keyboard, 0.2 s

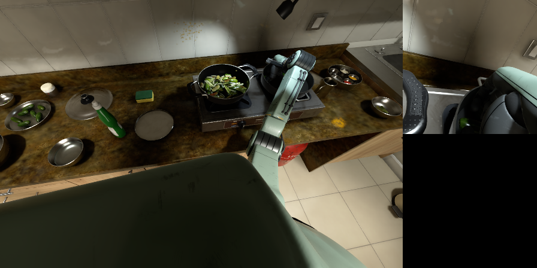R 345 538 697, -18 95 25, 35 -17 92, 15, tips 22 32 129, 23 81 131, 8 52 86, -13 49 77. Base. Head 76 58. Camera 1526, 0 85 53, 100 0 0

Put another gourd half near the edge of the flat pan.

> r16 x1 middle 0 0 1 ring 0 0 1
